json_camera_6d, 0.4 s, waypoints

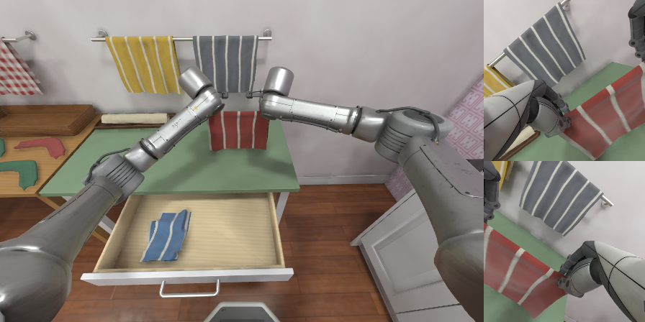R 91 -203 766, 0 56 83, 0 -83 56, 0, tips 18 48 133, 25 63 136, 6 62 135, -12 58 132. L -121 -203 768, 0 56 83, 0 83 -56, 0, tips 18 -48 132, 25 -62 135, 6 -62 134, -11 -58 131. Base. Head 0 46. Camera 1428, 0 -69 -72
{"right": {"position": [0.091, -0.203, 0.766], "rotation": [-1.000, -0.003, -0.002, 0.001, -0.826, 0.563], "gripper": 0.000, "thumb": [0.018, 0.048, 0.133], "index": [0.025, 0.063, 0.136], "middle": [0.006, 0.062, 0.135], "ring": [-0.012, 0.058, 0.132]}, "left": {"position": [-0.121, -0.203, 0.768], "rotation": [1.000, 0.004, -0.002, -0.004, 0.827, -0.562], "gripper": 0.000, "thumb": [0.018, -0.048, 0.132], "index": [0.025, -0.062, 0.135], "middle": [0.006, -0.062, 0.134], "ring": [-0.011, -0.058, 0.131]}, "base": [0.000, 0.000, 0.000], "head": [0.000, 0.799]}

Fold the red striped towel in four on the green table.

{"right": {"position": [0.092, -0.148, 0.771], "rotation": [-1.000, 0.001, 0.004, 0.001, -0.861, 0.508], "gripper": 0.000, "thumb": [0.019, 0.061, 0.127], "index": [0.023, 0.051, 0.131], "middle": [0.006, 0.057, 0.132], "ring": [-0.012, 0.058, 0.132]}, "left": {"position": [-0.122, -0.148, 0.772], "rotation": [1.000, 0.004, -0.002, -0.004, 0.862, -0.507], "gripper": 0.000, "thumb": [0.019, -0.060, 0.127], "index": [0.023, -0.052, 0.131], "middle": [0.006, -0.060, 0.133], "ring": [-0.011, -0.058, 0.132]}, "base": [0.000, 0.000, 0.000], "head": [0.000, 0.799]}
